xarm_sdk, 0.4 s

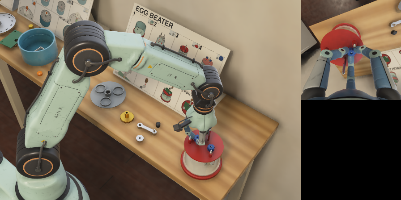R 350 -294 124, -2 1 -100, 73 69 -1, 14, tips 0 -14 146, 14 8 146, -13 7 145. Base. Camera -312 -646 1170, 50 41 -76, 64 -77 0
arm.set_servo_cartesian([350.0, -293.5, 123.9, -179.5, -0.9, 133.3])
arm.set_gripper_position(83)
arm.move_thumb(0.0, -13.9, 145.7)
arm.move_index(14.0, 8.4, 146.0)
arm.move_middle(-12.5, 7.4, 145.5)
base.move(0.0, 0.0, 0.0)

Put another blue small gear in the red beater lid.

arm.set_servo_cartesian([350.1, -293.6, 120.6, -179.5, -0.8, 133.3])
arm.set_gripper_position(0)
arm.move_thumb(0.0, -10.9, 144.7)
arm.move_index(10.0, 6.4, 145.0)
arm.move_middle(-9.5, 5.4, 144.4)
base.move(0.0, 0.2, 0.0)
